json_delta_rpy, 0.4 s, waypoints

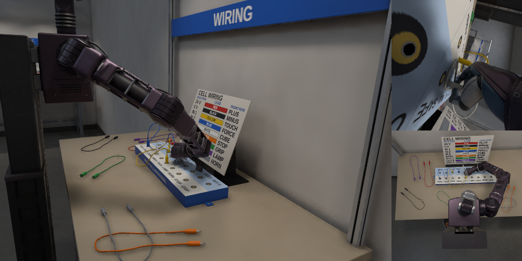R 462 -37 62, 42 77 -47, -88 48 0, 2, tips 14 28 90, 15 48 91, 5 37 55, -8 35 48, -18 35 44. Base. Camera -1 -1114 481, 43 87 -25, 90 -44 3

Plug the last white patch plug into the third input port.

{"arm": {"position": {"x": -14.8, "y": -27.6, "z": 37.4}, "rotation": {"roll": 0.1, "pitch": 0.0, "yaw": 0.1}, "grip": 0.18, "thumb": {"thumb_x": -0.1, "thumb_y": -7.0, "thumb_z": 0.5}, "index": {"index_x": -0.7, "index_y": 10.1, "index_z": -0.2}, "middle": {"middle_x": 0.0, "middle_y": -0.2, "middle_z": 7.9}, "ring": {"ring_x": 0.0, "ring_y": -1.0, "ring_z": 7.0}, "little": {"little_x": 1.0, "little_y": -2.0, "little_z": 6.0}}, "base": {"forward": 0.0, "left": -0.1, "turn_left": 0.0}}
